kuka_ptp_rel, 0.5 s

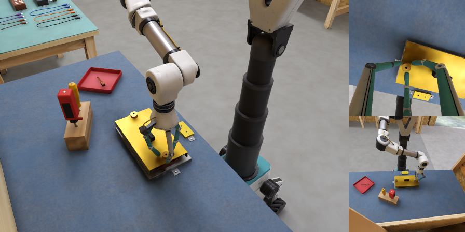R joints 76 13 -106 94 75 -73 -165, 517 64 68, -1 -1 -100, -33 -94 1, 34, tips 0 -24 199, 20 12 199, -20 11 200. Torso joints 532. Base. Camera 884 592 808, -45 -59 -67, -79 61 0

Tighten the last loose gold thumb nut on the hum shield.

PTP_REL {A1 -0.49, A2 0.14, A3 0.63, A4 -0.03, A5 -0.25, A6 -0.42, A7 5.22}
GRIP(9.9)
SET_thumb({thumb_x 0.0, thumb_y 7.7, thumb_z 0.7})
SET_index({index_x -6.4, index_y -4.1, index_z 0.7})
SET_middle({middle_x 5.0, middle_y -3.1, middle_z 0.0})
